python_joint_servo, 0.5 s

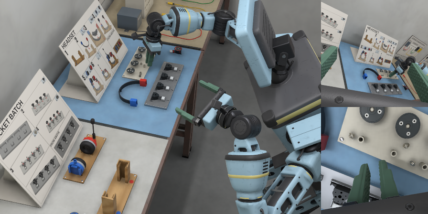R joints 120 68 -79 80 -92 87 -6, 573 -510 56, 13 4 -99, 29 -96 0, 15. L joints 98 48 -17 135 -107 63 49, 479 149 393, 67 -74 -7, -67 -64 36, 110. Torso joints 264. Base. Camera 684 1286 1350, -7 -75 -66, -100 7 3
right.servo_j([2.090, 1.186, -1.377, 1.388, -1.612, 1.523, -0.098])
right.gripper.move(0.015)
left.servo_j([1.713, 0.837, -0.289, 2.351, -1.874, 1.098, 0.861])
left.gripper.move(0.110)
torso.move(0.264)
base.move(0.000, 0.000, 0.000)

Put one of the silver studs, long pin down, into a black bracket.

right.servo_j([2.133, 1.023, -1.415, 0.961, -1.647, 1.636, -0.648])
left.servo_j([1.713, 0.837, -0.288, 2.351, -1.873, 1.097, 0.861])
